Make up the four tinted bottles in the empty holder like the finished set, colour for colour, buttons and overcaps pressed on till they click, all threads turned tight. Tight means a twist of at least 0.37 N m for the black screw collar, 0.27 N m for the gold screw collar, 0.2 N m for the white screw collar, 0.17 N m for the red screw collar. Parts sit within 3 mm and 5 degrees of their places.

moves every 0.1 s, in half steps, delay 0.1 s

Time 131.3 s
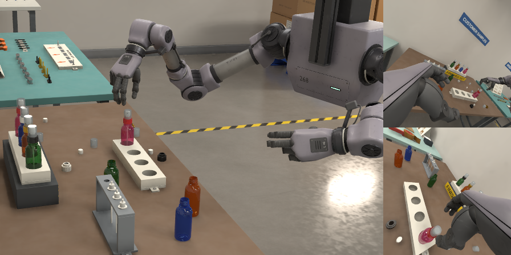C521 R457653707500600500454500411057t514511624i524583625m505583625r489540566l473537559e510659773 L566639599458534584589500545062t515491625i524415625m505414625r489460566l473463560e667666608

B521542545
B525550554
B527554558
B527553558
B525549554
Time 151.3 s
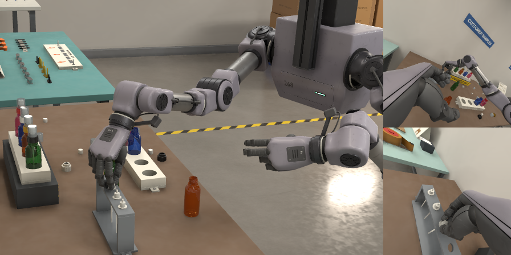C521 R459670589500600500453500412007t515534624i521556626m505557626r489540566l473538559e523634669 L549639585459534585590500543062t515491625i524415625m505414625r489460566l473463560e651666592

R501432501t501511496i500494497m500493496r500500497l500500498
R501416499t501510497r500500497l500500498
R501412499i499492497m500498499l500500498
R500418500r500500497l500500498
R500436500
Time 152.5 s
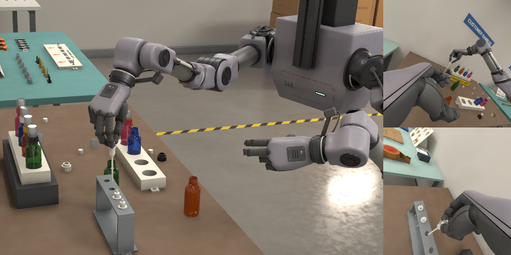C521 R459642589500600500453500412005t515536624i521557625m505554624r488542557l472540552e520619667 L549639585459534585590500543062t515491625i524415625m505414625r489460566l473463560e651666592

R483492533496502496500
R468488558491504495500
R461486578488504492500
R456488595488502492500t501511497
R460490599488500495500t501512496i499491497m500497499
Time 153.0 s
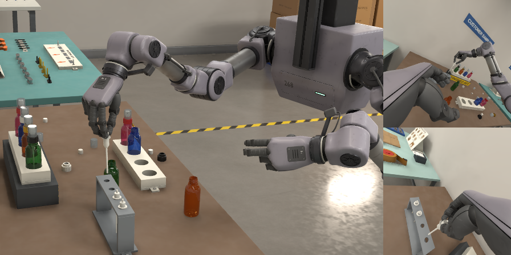C521 R453640600504600494450497413005t515536624i521557625m505554624r488543556l472541551e515629672 L549639584459534585590500543062t515491625i524415625m505414625r489460566l473463560e651666592

R466494605488500495500t502514495i499490496m500496498
R470498609490500496500t502514495i499489496
R477500610491498497500m500495498
R484500608493496499500
R493500611493494502500
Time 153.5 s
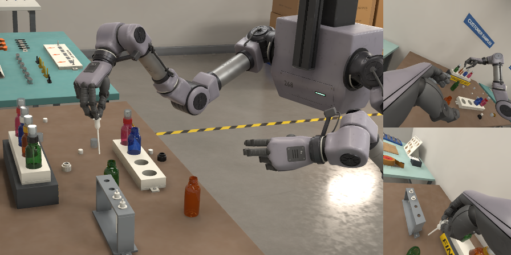C521 R444638628507598484450489414004t515536624i521557625m505554624r488543556l472541551e505645688 L549639585459534585590500543062t515491625i524415625m505414625r489460566l473463560e651666592

R501500610494492503500
R510502610497488503500
R518504607500486503500
R531504602503484506500
R541504600505482507500
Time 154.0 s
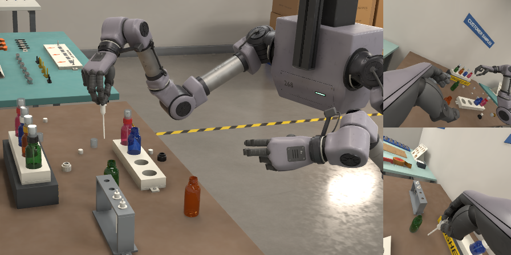C521 R445639658504598480459484410004t515536624i521557626m505554625r488543556l472541551e496657716 L549639585459534585590500543062t515491625i524415625m505414625r489460566l473463560e651666592

R549506597509478505500
R554508591510478504500
R555508581511478502500
R552508567511480500500
R540506548510486498500
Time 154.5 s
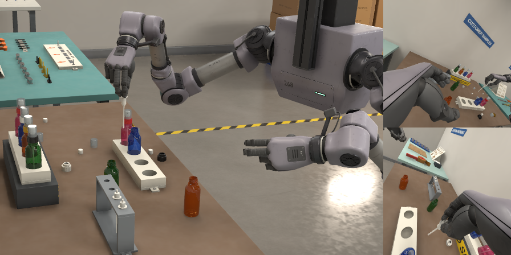C521 R458640683500599489477489403004t515536624i521557626m505554625r488543556l472541551e492656756 L549639585459534585590500543062t515491625i524415625m505414625r489460566l473463560e651666592

R525502532507490498500
R512500517t502511496i499490496m500498499
Rt502509497i499491496m500499499
hold
Ri499492497
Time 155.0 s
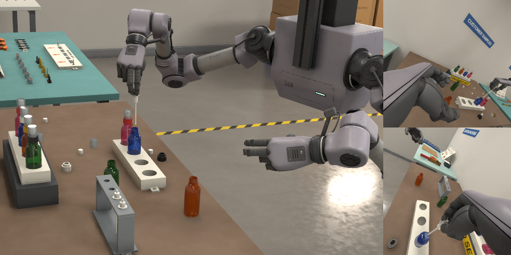C521 R465641692501600495485495401004t515536624i521556625m505554625r488543556l472541551e493648773 L549639585459534585590500543062t515491625i524415625m505414625r489460566l473463560e651666592

R500500500
hold
hold
hold
R500506500500500503500
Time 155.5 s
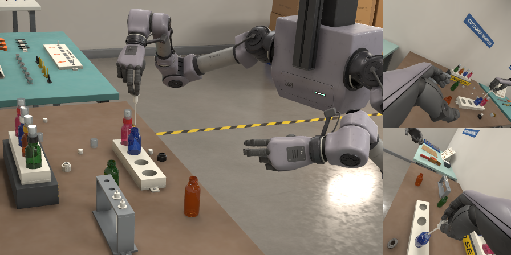C521 R465641692501600494485495401005t515536624i521557625m505555624r488543556l472541551e493648773 L549639585459534585590500543062t515491625i524415625m505414625r489460566l473463560e651666592

R500514503
R500528503
R500542503499500501500
R500556500
R500564500
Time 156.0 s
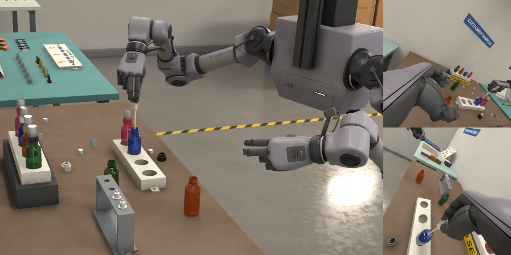C521 R465649692500600494485494401005t515536624i521557625m505555624r488543556l472541551e496648778 L549639585459534585590500543062t515491625i524415625m505414625r489460566l473463560e651666592

R501562499
R500554500
R500544500
R500534500
R500526500
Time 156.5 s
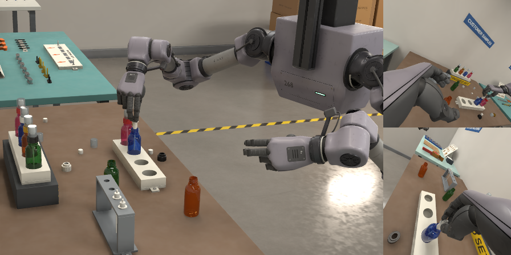C521 R465664692500600494485494401005t515536624i521557625m505555624r488543556l472541551e502653783 L549639585459534585590500543062t515491625i524415625m505414625r489460566l473463560e651666592

R500524500
R500516500
R500510500i499491496m500499500
hold
hold
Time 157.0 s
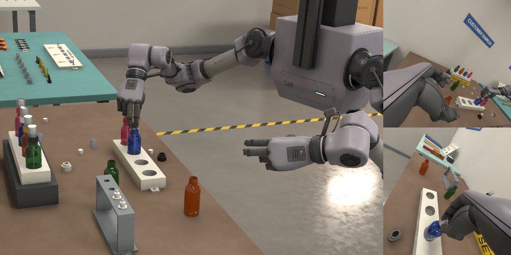C521 R465669692500600494485494401005t515536624i521556625m505555625r488543556l472541551e504656783 L549639585459534585590500543062t515491625i524415625m505414625r489460566l473463560e651666592

Rt502507498i499493498
Rt501502499i500498499m500499500
Rt500499500i500501500m500501500
hold
Rt500499500m500502500
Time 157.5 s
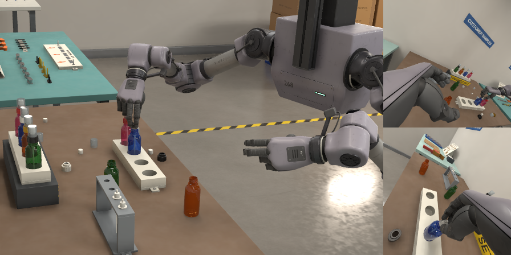C521 R465668692499600494485494401007t515534624i521558625m505555625r488543556l472541551e504656783 L549639585459534585590500543062t515491625i524415625m505414625r489460566l473463560e651666592

Ri500501500m500502500
Rt500497500i500503500m500504500
Rt500494500i501507500m500509500r500499503l500499502
Rr500498506l501498505
Rr500497507l501498506
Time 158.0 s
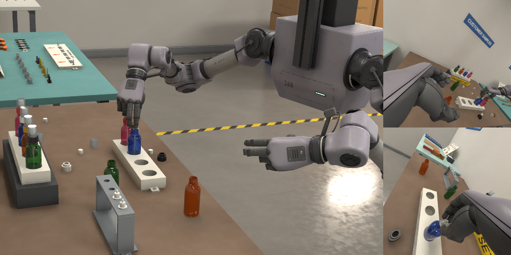C521 R465668692500600494485494401018t515530624i522563625m505562625r488542558l472540552e504656783 L549639585459534585590500543062t515491625i524415625m505414625r489460566l473463560e651666592

Rr500499506l500498505
Rm500501501r500500504l500499503
Rt500500501l500500502
hold
R500498500r500500501l500500501
R500488500
